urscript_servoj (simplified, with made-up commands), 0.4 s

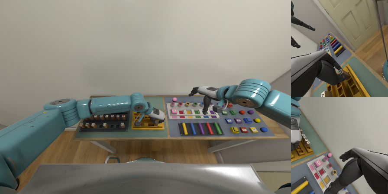R joints 27 70 -34 134 48 -66 39, 399 -272 202, 0 -1 -100, 96 30 0, 96, tips 15 -12 123, 21 106 124, 4 106 125. L joints 58 17 -88 94 64 -48 -15, 351 -67 63, 0 0 -100, -1 100 0, 3, tips 15 -35 124, 16 -60 125, 6 -45 63. Torso joints 395. Base. Head 0 53. Camera 115 0 624, 61 0 -80, 0 -100 0
right: servoj([0.4689, 1.2304, -0.5894, 2.3367, 0.8382, -1.1503, 0.6770])
right: rq_move(0)
right: set_thumb([0.015, -0.012, 0.123])
right: set_index([0.021, 0.106, 0.124])
right: set_middle([0.004, 0.106, 0.125])
left: servoj([1.0182, 0.2984, -1.5403, 1.6446, 1.1206, -0.8359, -0.2568])
left: rq_move(247)
left: set_thumb([0.015, -0.035, 0.124])
left: set_index([0.016, -0.060, 0.125])
left: set_middle([0.006, -0.045, 0.063])
set_torso([0.395])
set_base([0.000, 0.000, 0.0000])
set_head([0.0011, 0.9202])

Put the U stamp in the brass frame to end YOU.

right: servoj([0.4683, 1.2301, -0.5898, 2.3366, 0.8371, -1.1497, 0.6772])
left: servoj([1.0023, 0.2927, -1.5497, 1.6144, 1.1198, -0.8134, -0.2788])
left: rq_move(255)
left: set_thumb([0.016, -0.047, 0.120])
left: set_index([0.017, -0.049, 0.121])
left: set_middle([0.006, -0.045, 0.062])
